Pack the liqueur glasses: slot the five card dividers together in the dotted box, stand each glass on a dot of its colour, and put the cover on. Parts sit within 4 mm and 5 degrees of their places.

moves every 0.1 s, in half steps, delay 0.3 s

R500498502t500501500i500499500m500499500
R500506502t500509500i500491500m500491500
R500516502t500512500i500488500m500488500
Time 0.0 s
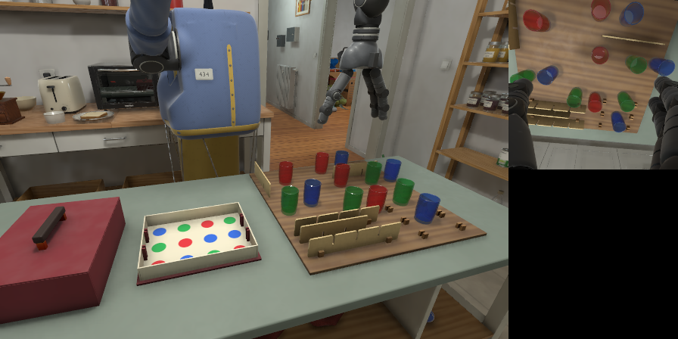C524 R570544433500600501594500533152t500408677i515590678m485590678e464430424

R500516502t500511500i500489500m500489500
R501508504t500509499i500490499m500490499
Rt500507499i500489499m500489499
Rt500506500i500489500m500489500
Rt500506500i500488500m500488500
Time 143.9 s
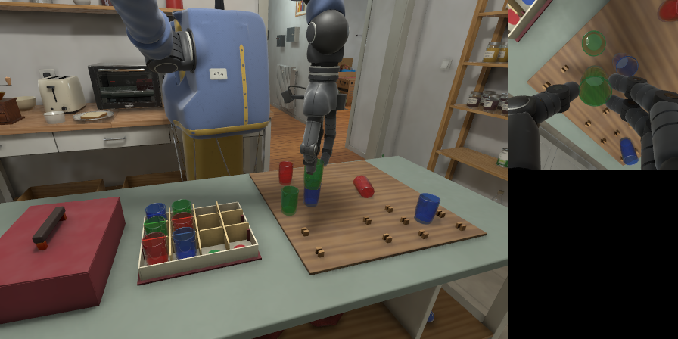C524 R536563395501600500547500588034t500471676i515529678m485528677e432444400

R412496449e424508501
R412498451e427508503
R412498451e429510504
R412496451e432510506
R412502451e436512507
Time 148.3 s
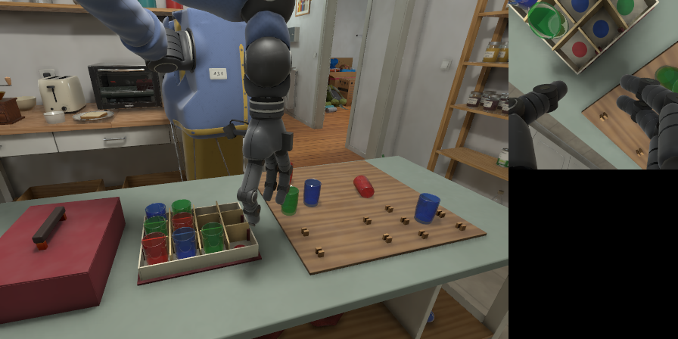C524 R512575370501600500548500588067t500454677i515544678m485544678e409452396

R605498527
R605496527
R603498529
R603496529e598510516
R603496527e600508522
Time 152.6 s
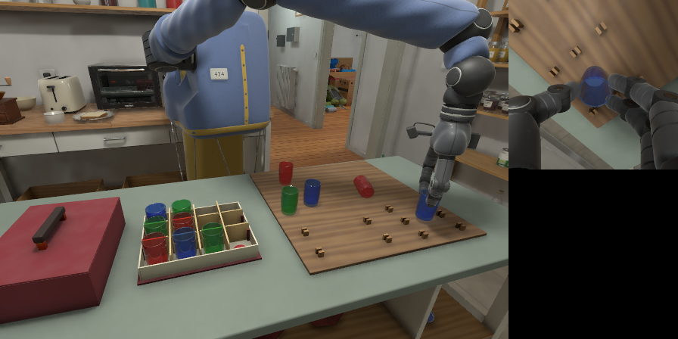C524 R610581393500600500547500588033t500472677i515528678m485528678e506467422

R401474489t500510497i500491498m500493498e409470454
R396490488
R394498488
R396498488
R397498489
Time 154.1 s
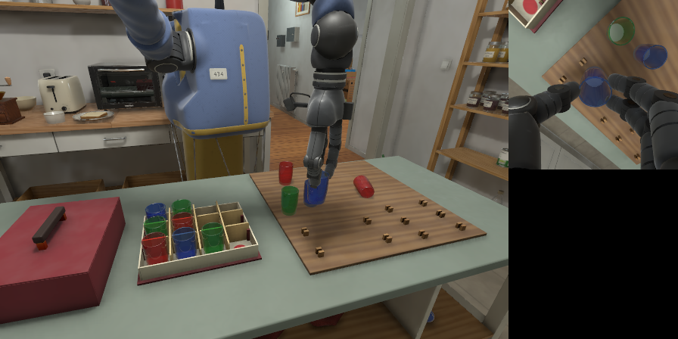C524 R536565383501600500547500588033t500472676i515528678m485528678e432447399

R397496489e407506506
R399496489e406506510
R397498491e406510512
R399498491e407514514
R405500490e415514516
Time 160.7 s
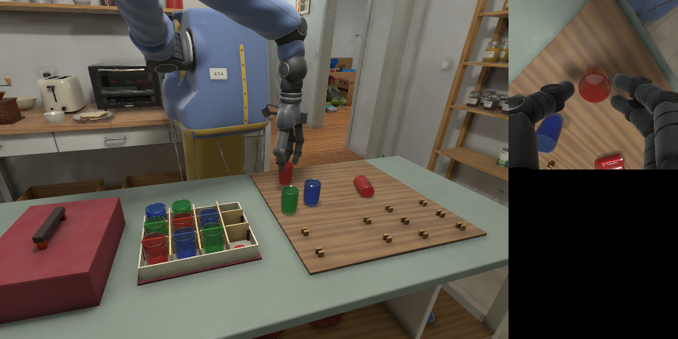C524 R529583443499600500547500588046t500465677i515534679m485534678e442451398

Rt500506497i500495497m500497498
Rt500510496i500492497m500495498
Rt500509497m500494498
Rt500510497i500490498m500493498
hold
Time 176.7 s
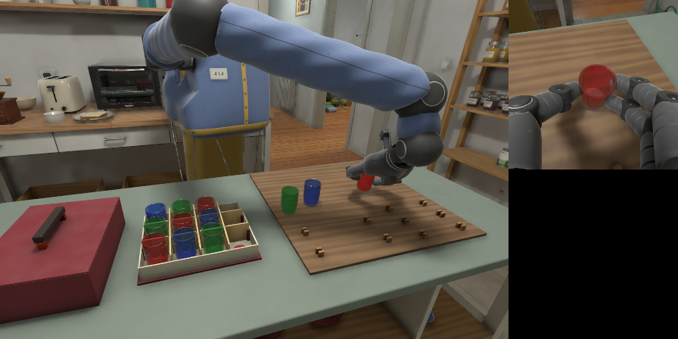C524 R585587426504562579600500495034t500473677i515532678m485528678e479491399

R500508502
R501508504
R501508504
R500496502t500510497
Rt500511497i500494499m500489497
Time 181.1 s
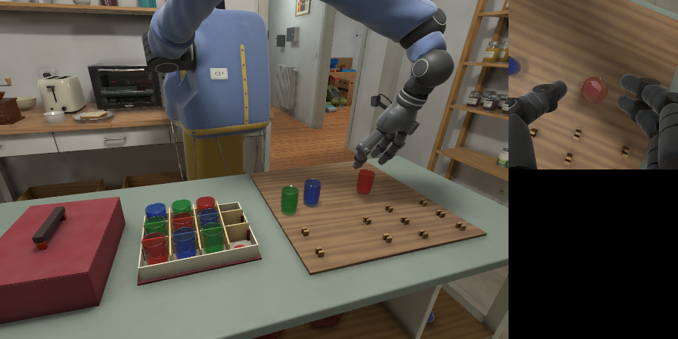C524 R585574428480593531583498556068t500454676i515545678m485544678e499446426

R497504505484474483500
R497504505486472483500e480476503
R499502502486472483500
R499502504488476484500
R499502504490480486500
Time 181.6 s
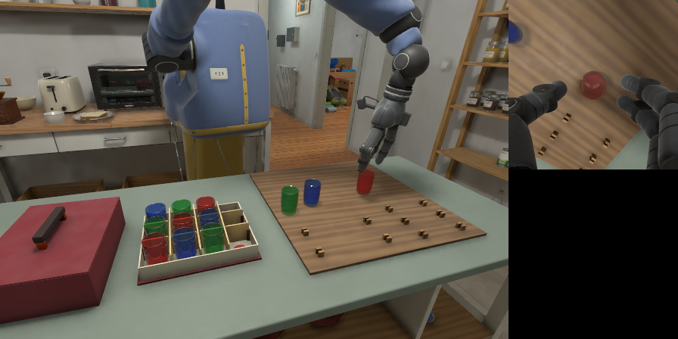C524 R585576429488599511565499576068t500454676i515545678m485544678e495438428

R499500502494486491500
hold
hold
hold
R502516501t500508500i500492500m500491500
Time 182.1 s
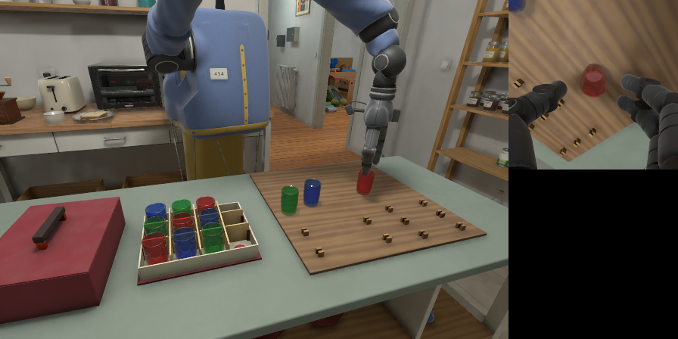C524 R585577428500600500548500588068t500454676i515545678m485544678e489432428

R502534500t500512500i500488500m500488500
R502536500t500512500i500488500m500488500
R500526502t500512500i500488500m500488500e508520492
R499512504t500512500i500488500m500487500e505510495
R500502502t500511500i500488500m500489500e503506497
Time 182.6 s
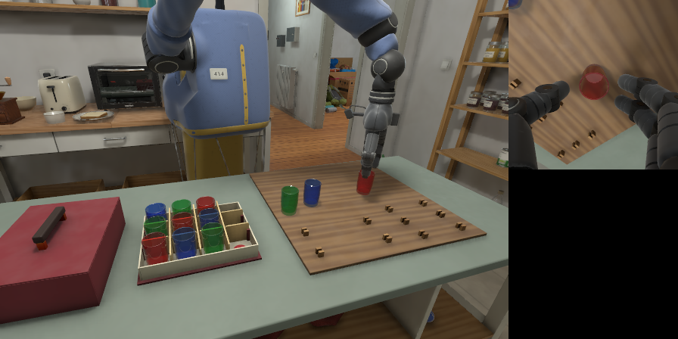C524 R585581428500600500547500588057t500460677i515539678m485538678e490435427

Rt500502499i500499499m500498499e501504498
Rt500506497i500498498m500496497
Rt500509496i500495497m500494497
R500498502
Rt500510497i500493498m500491498
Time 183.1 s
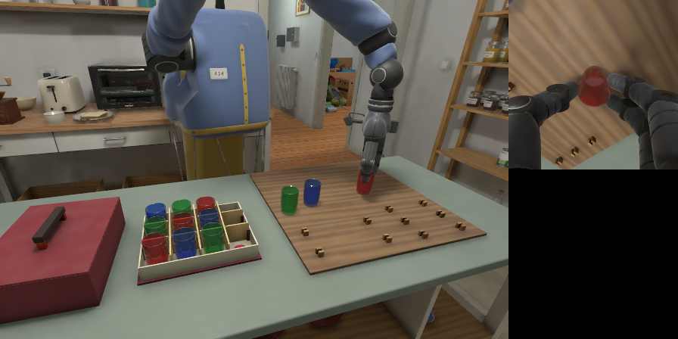C524 R586584428500600500547500588035t500470678i515527679m485528679e491437426

hold
R500494502t500509498
R500480502
R499460502
R491432498e476462510
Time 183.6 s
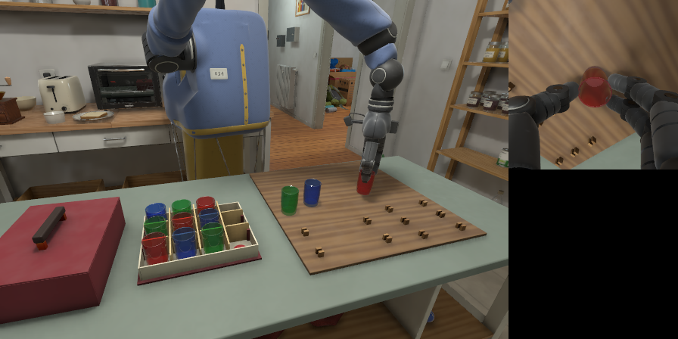C524 R586584428500600500547500588034t500471676i515528678m485528678e492437426

R482412492502500500500e462448513
R460418477
R437440459
R422468447e427476480
R414488442e429484476
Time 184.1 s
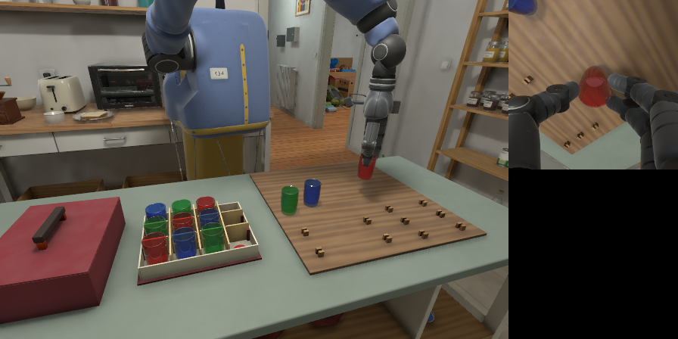C524 R583569426501600500547500588034t500471676i515528678m485528678e486428429

R412496443e430492473
R414496442e423508461
R412498443e419522453
R414498442e414532448
R415498444e413534453
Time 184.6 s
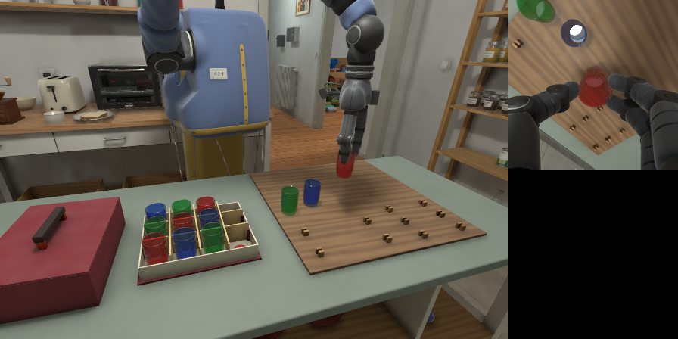C524 R560563411501600501547499588034t500471676i515528678m485528678e465421423

R415498444e418524466
R413498445e416534464
R413496445e417530470
R414498442e417534472
R414494442e418538474
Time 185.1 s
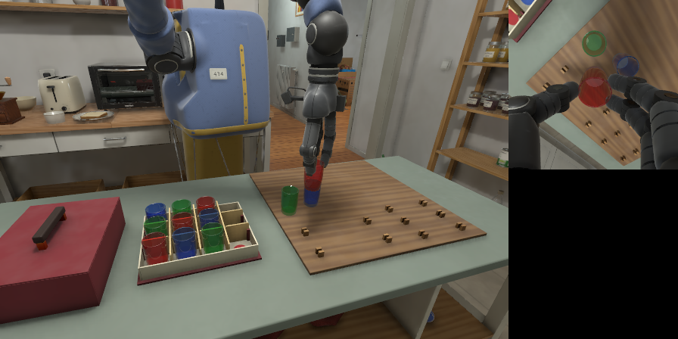C524 R536563394501600501547499588034t500471676i515528678m485528678e439427411

R414496442e419534480
R415498444e419542480
R415502446e425540485
R420508447
R444514462
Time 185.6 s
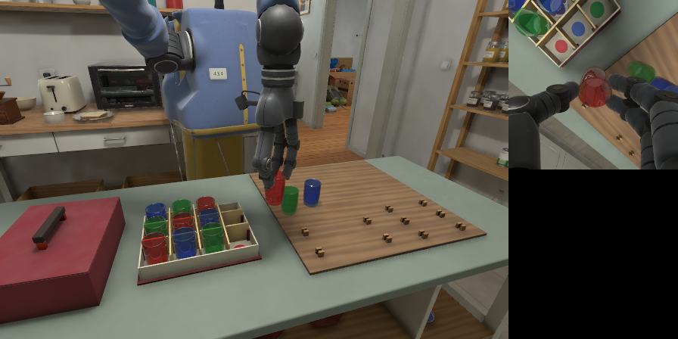C524 R512563378501600501547499588034t500471676i515528678m485528678e415436404

R469518481
R488510495
R498500500
hold
R501498504498500500500
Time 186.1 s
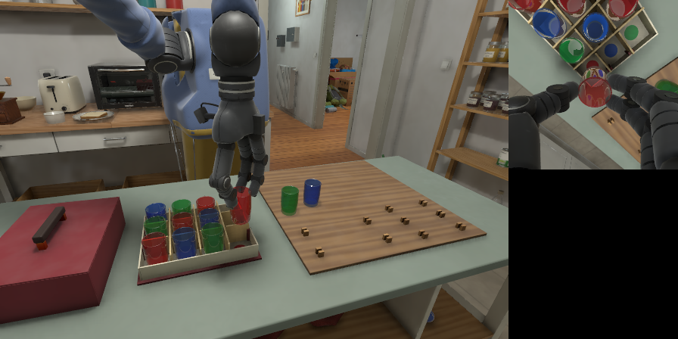C524 R496567367501600501547499588034t500471676i515528678m485528678e399443402

hold
hold
R502496501
hold
R502496501
R502494501
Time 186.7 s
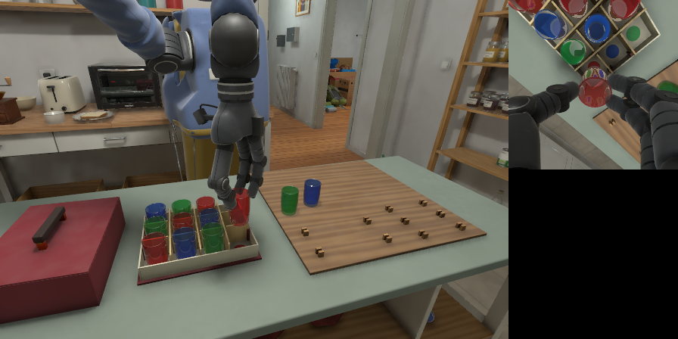C524 R496568367501600500547500588034t500471676i515528678m485528678e399443402

hold
hold
hold
R501514504
R499532504498500499500
R499548504e486554477
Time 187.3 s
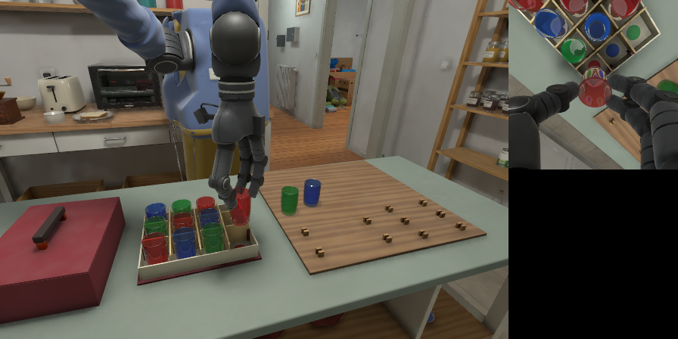C524 R496567367501600500547500588034t500471676i515528678m485528678e399443402

R499554504e487566472
R500556502500500498500e497552478
R502546501
R501530504
R501516504
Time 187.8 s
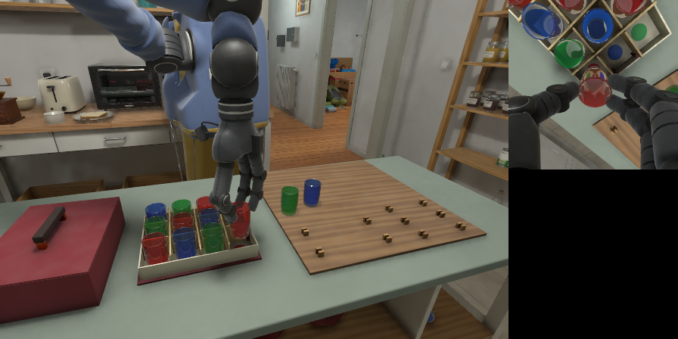C524 R496577367501600499547500588034t500471676i515528678m485528678e398452398

R501504504
hold
R500498502
hold
hold
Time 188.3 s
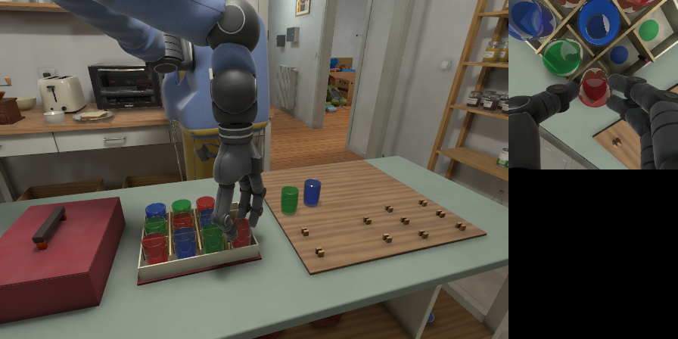C524 R496586367502600499547500588034t500471676i515528678m485528678e398457396

hold
hold
R499498504
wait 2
R500498502
hold
Rt500505499i500497500m500496499
Rt500499500i500499500m500499500
R500496502t500498500i500502500m500502500
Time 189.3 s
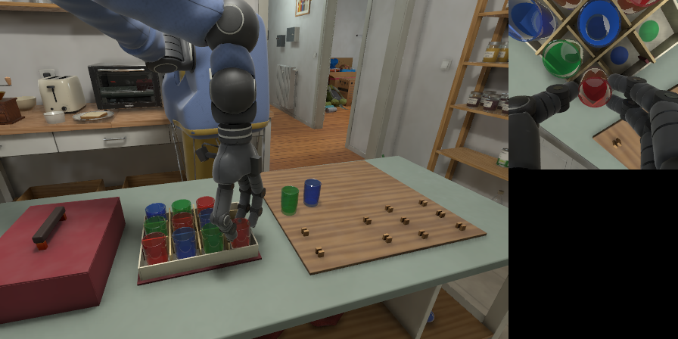C524 R496586367502600499547500588036t500470677i515528678m485528678e398457396

Rt500497500i500503500m500503500
Rt500497500i500504500m500504500
Rt500495500i500506500m500506500
R501496504
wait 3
R501496504
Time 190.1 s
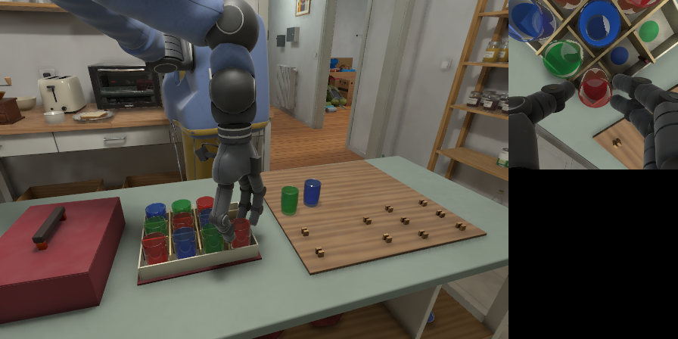C524 R496585367502600499547500588048t500464677i515535678m485535678e398457396

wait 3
R503482503t500491500i500508500m500508500
R508466508i500509500m500509500
R527454527t500492500
R546452547e534472506
R563466559
R571484565500500502500
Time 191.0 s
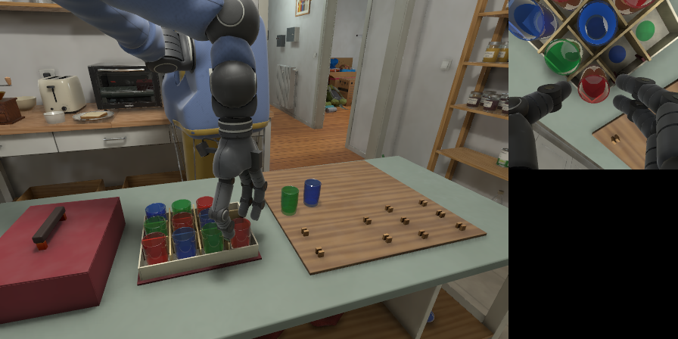C524 R497582368502600499547500588060t500458677i515540678m485541678e397455397

R571496567
R572498569e567498496
R570498570e569498498
R572496569502500500500e570498500
R572496569
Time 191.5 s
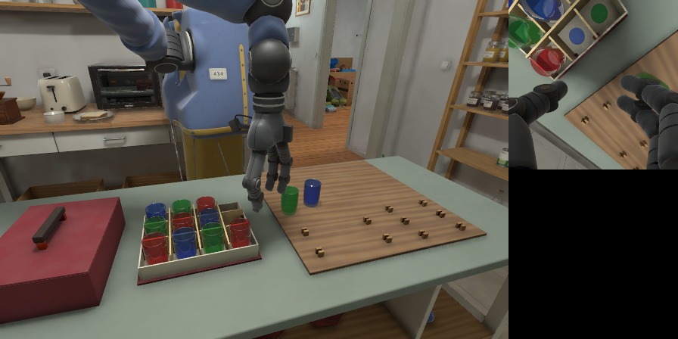C524 R513575383501600499548501588067t500454677i515544678m485544678e411450397

R572498569
R571500567500500502500
R566504562e573506505
R548506548e552506504
R530508530e529510499
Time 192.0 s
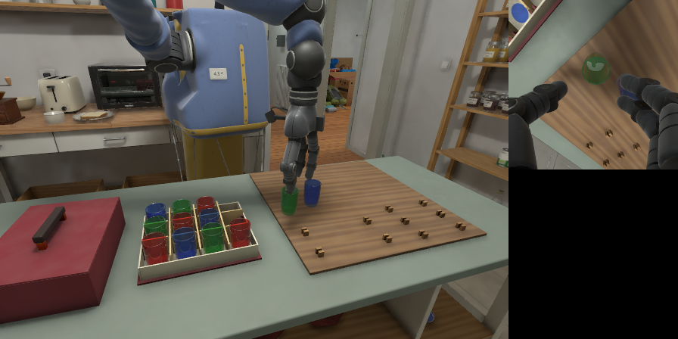C524 R532575401501600499548500588067t500454677i515544678m485544678e431449398

R513504513e510510498
R503500505e499508496
Re497504497
hold
hold
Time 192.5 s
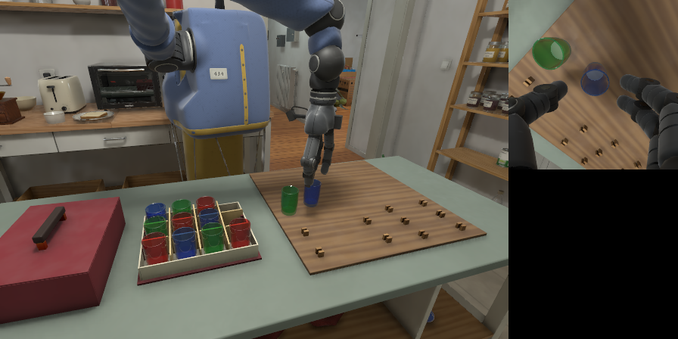C524 R543577412500600499548501588067t500454677i515544678m485544678e444450399

hold
hold
R500500502
hold
hold
hold
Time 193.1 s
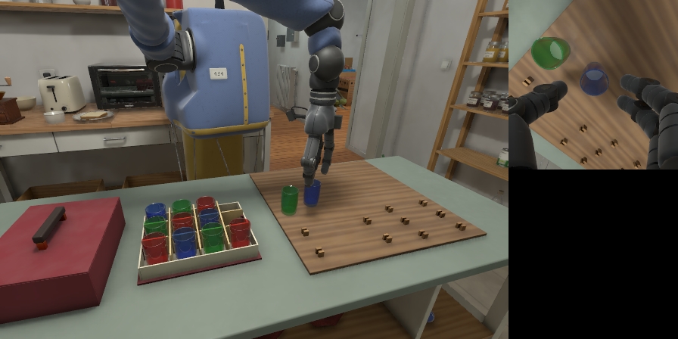C524 R543577412500600500548500588067t500454677i515544678m485544678e444450399

R500512502t500509500i500492500m500491500
R499526502502500500500t500512500i500488500m500488500
R499532502t500512500i500488500m500488500
R500526502t500512500i500488500m500487500
R501512504t500512500i500488500m500487500
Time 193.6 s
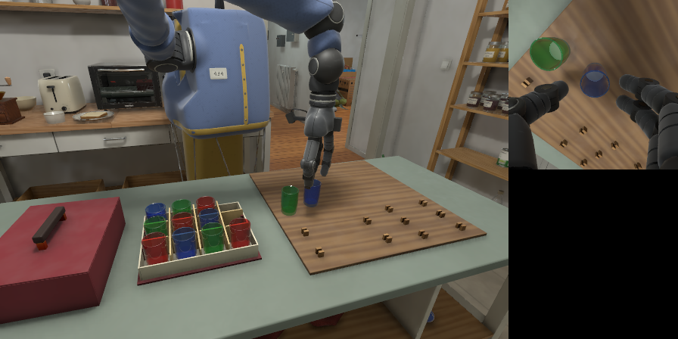C524 R543579412500600500548500588060t500458677i515541678m485541678e444451399

Rt500507500i500493500m500493500
Rt500503499i500498499m500499499
Rt500506497i500496498m500498498
hold
Rt500508497i500493498m500494498
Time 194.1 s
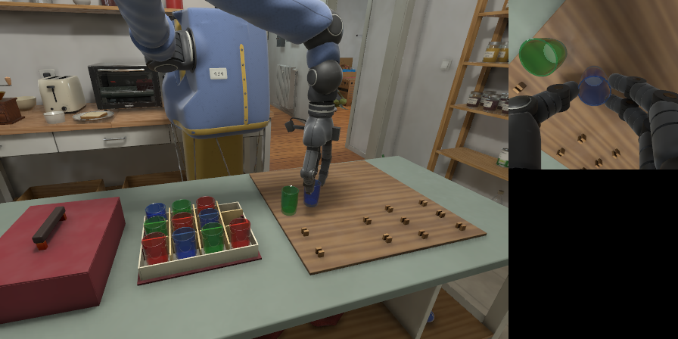C524 R543584412500600501548499588035t500471678i515529679m485527679e444455397

Rt500508498m500494499
hold
R500494502
R500480502
R500460502e492476508
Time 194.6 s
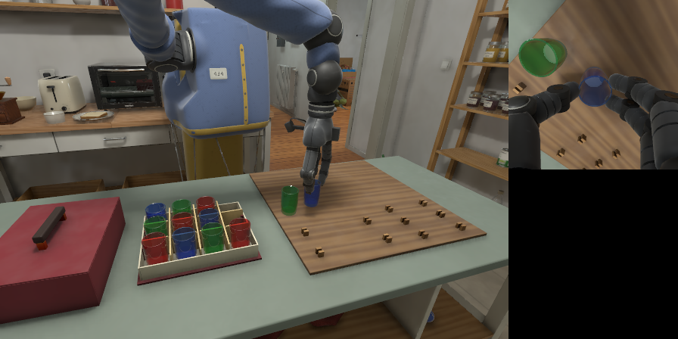C524 R543584412500600501548499588034t500472676i515529678m485527678e444455397

R499428502e485458516
R493406497e474450519
R467416483t500509498i500491498m500493498e450458514
R438442465t500510497e427472505
R421470451i500490498m500492498e415488497
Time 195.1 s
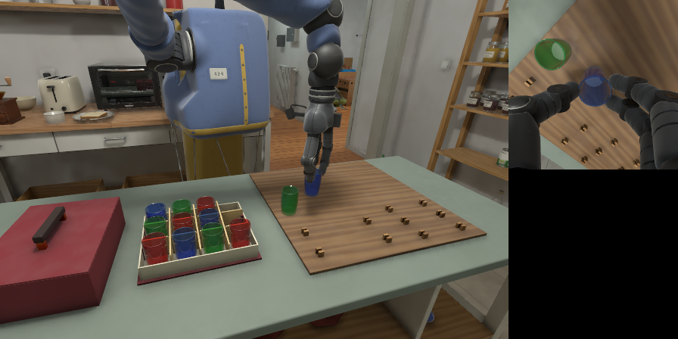C524 R543573412500600501548499588034t500472676i515529678m485527678e442449399

R413488447e413500496
R411498447e415508496
R411498447e416508499
R411496447i500492498m500494498e416508501
R409496447t500508498e418512503
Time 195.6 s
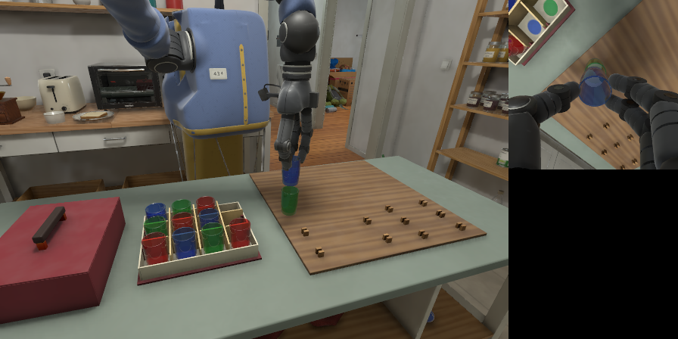C524 R524563400501600501548499588033t500472676i515529678m485526678e422442401

R411500447i500493498m500495499e421512504
R418506449e430514506
R442514464t500508498
R469518483
R490512494t500510497i500491498m500493498
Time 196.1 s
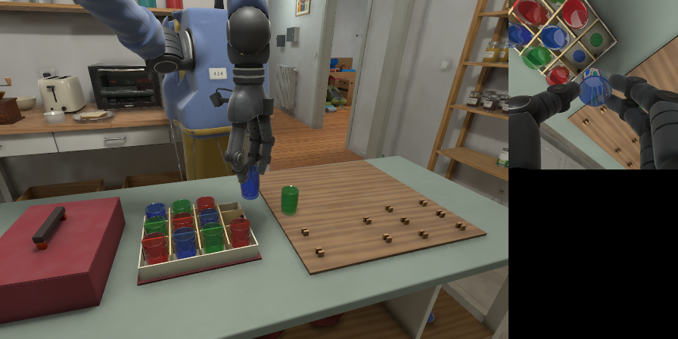C524 R499563384501600501548499588033t500472677i515529678m485527678e398444401

Rt500508498i500493498m500495499
hold
R501496504498500500500
hold
R501500504
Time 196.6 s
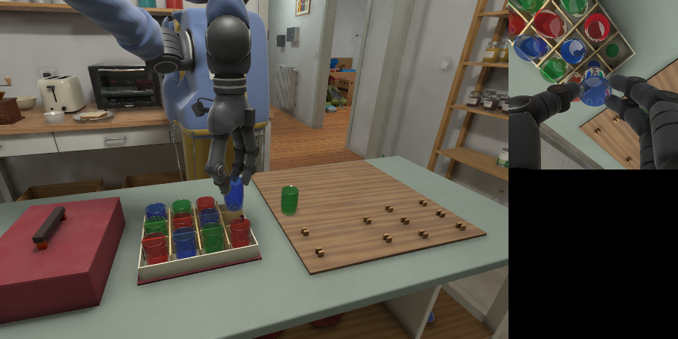C524 R493567380500600501548499588033t500472677i515529678m485527678e391447402

R500514502
R500530502502500500500
R500546502
R500556502e507532484
R500554502e509530486
